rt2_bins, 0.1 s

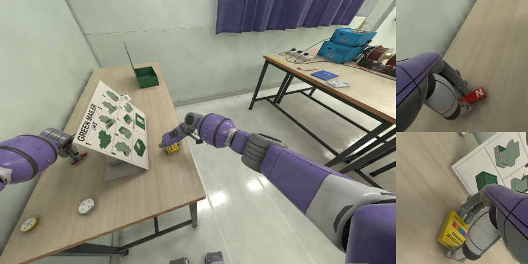R 518 70 18, 32 14 -94, -26 97 6, 51, tips 15 10 124, 24 77 125, 6 75 125, -10 42 56. L 521 528 17, 0 0 -100, -52 -85 0, 11, tips 15 -31 124, 25 -56 126, 6 -58 125, -10 -42 56. Base. Camera 87 -11 571, 68 -9 -73, -14 -99 0

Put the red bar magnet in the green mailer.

0 127 127 138 128 128 127 159 128 128 128 128 128 128 128 128 128 128 128 128 123 126 139 126 130 123 255 128 128 128 128 128 128 128 128 128 128 128 128 128 128 128
